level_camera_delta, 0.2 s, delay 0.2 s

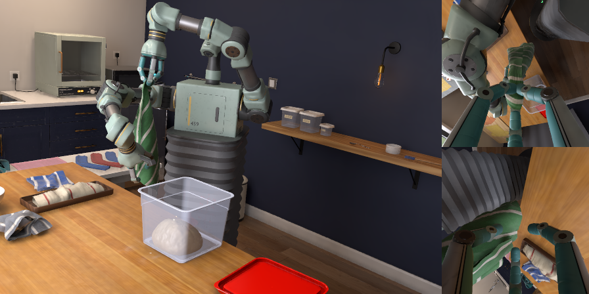R -252 513 1528, 15 74 66, -82 47 -34, 50, tips 0 -33 146, 29 16 147, -28 17 147. L -243 206 1618, -12 99 -12, 72 16 68, 0, tips 0 8 144, 6 -1 143, -8 -5 144. Base. Camera 1579, 2 25 97, 100 -9 0

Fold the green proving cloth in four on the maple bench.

R500500500500500500501t500500500i500500500m500500500 L500500500500500500499t500492496i489503494m512507493 B500500500
